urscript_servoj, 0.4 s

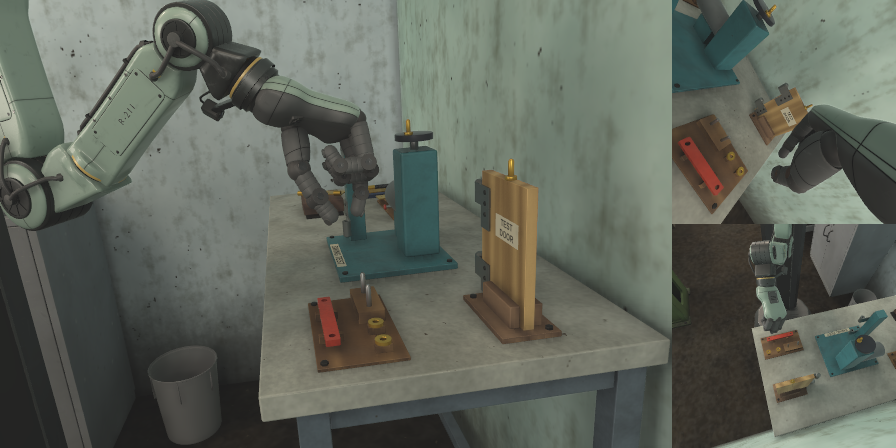R joints 14 0 128 13 -84 -44, 556 -72 193, 23 -28 -93, 88 47 8, 6, tips 20 38 149, 21 74 150, 8 52 90, -13 48 80. Torso joints 764. Camera 627 -657 339, -13 95 -27, 99 11 -8
servoj([0.2442, 0.0071, 2.2328, 0.2293, -1.4681, -0.7758])
rq_move(241)
set_thumb([0.020, 0.038, 0.149])
set_index([0.021, 0.074, 0.150])
set_middle([0.008, 0.052, 0.090])
set_ring([-0.013, 0.048, 0.080])
set_torso([0.764])

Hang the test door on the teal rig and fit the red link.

servoj([0.2197, -0.0693, 2.2134, 0.3532, -1.3515, -1.0784])
set_thumb([0.020, 0.039, 0.149])
